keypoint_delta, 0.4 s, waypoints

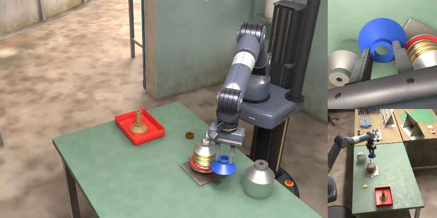R 206 838 1066, 0 100 -1, -94 1 35, 35. Camera 990, 0 52 86, 100 0 0

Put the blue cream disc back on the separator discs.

R466420582494500497506500504
